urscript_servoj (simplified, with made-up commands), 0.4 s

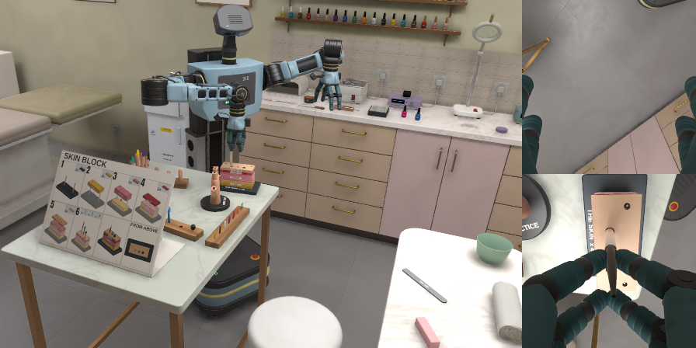R joints 106 55 -99 136 98 -86 -50, 328 -149 179, 0 0 -100, -64 76 0, 1, tips 19 -7 131, 19 10 131, -19 5 130, -19 -8 130. L joints 123 56 -98 106 -67 104 -144, 424 237 328, 0 0 -100, -97 26 0, 112, tips 19 66 131, 19 -66 131, -19 -66 131, -19 66 131. Torso joints 685. Base. Camera 1664 -1105 809, -71 57 -41, 62 79 4
right: servoj([1.8423, 0.9544, -1.7361, 2.3748, 1.7146, -1.4986, -0.8685])
right: rq_move(252)
right: set_thumb([0.019, -0.007, 0.131])
right: set_index([0.019, 0.010, 0.131])
right: set_middle([-0.019, 0.005, 0.130])
right: set_ring([-0.019, -0.008, 0.130])
left: servoj([2.1531, 0.9858, -1.7102, 1.8539, -1.1634, 1.8104, -2.5058])
left: rq_move(0)
left: set_thumb([0.019, 0.066, 0.131])
left: set_index([0.019, -0.066, 0.131])
left: set_middle([-0.019, -0.066, 0.131])
left: set_ring([-0.019, 0.066, 0.131])
set_torso([0.685])
set_base([0.000, 0.000, 0.0000])

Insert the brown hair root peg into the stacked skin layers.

right: servoj([1.8134, 0.9628, -1.7533, 2.3626, 1.6930, -1.4783, -0.8897])
right: rq_move(255)
right: set_thumb([0.019, -0.001, 0.129])
right: set_index([0.019, 0.000, 0.127])
right: set_middle([-0.019, -0.002, 0.127])
right: set_ring([-0.019, -0.001, 0.127])
set_base([0.000, 0.000, -0.0001])
